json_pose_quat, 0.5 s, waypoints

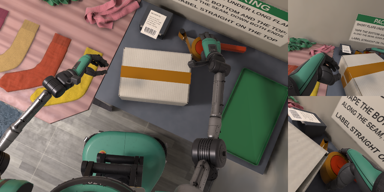R 635 -354 36, 10 7 -99, 99 7 11, 96, tips 15 -7 123, 22 112 120, 4 109 124, -13 107 121, -28 105 102. L 493 53 163, 1 -71 -70, -100 -2 0, 12, tips 15 -33 125, 21 -60 125, 4 -60 125, -13 -61 122, -27 -63 109. Base. Camera 269 -131 1199, 12 2 -99, 8 -100 -1
{"right": {"position": [0.635, -0.354, 0.036], "rotation": [0.013, 0.678, 0.733, 0.063], "gripper": 0.096, "thumb": [0.015, -0.007, 0.123], "index": [0.022, 0.112, 0.120], "middle": [0.004, 0.109, 0.124], "ring": [-0.013, 0.107, 0.121], "little": [-0.028, 0.105, 0.102]}, "left": {"position": [0.493, 0.053, 0.163], "rotation": [0.272, 0.659, -0.645, 0.274], "gripper": 0.012, "thumb": [0.015, -0.033, 0.125], "index": [0.021, -0.060, 0.125], "middle": [0.004, -0.060, 0.125], "ring": [-0.013, -0.061, 0.122], "little": [-0.027, -0.063, 0.109]}, "base": [0.000, 0.000, 0.000]}

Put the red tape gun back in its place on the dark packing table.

{"right": {"position": [0.635, -0.354, 0.032], "rotation": [0.016, 0.681, 0.729, 0.063], "gripper": 0.087, "thumb": [0.013, 0.005, 0.125], "index": [0.021, 0.101, 0.124], "middle": [0.004, 0.099, 0.125], "ring": [-0.012, 0.101, 0.123]}, "left": {"position": [0.492, 0.053, 0.163], "gripper": 0.015, "thumb": [0.015, -0.030, 0.125], "index": [0.021, -0.063, 0.125], "middle": [0.004, -0.063, 0.125], "ring": [-0.013, -0.064, 0.122], "little": [-0.027, -0.066, 0.109]}}
